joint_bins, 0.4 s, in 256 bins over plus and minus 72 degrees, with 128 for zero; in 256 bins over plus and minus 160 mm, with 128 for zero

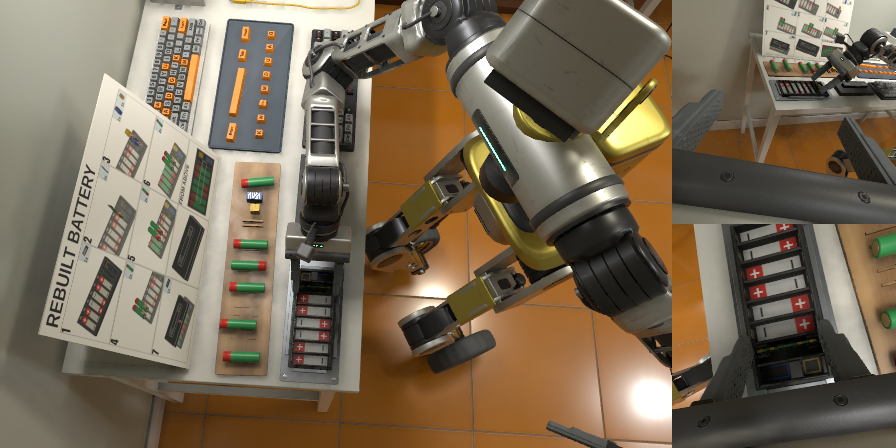R joints 32 29 -58 118 -138 71 3, 378 6 34, 26 52 -82, 89 -45 0, 62. L joints -41 31 76 117 130 -93 121, 224 407 238, 63 -72 -29, -74 -67 4, 110. Torso joints 384. Base. Camera 499 264 1059, -18 -32 -93, -92 40 4

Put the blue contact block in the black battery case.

132 134 136 136 138 136 127 106 128 128 128 128 128 128 128 255 128 128 128 128
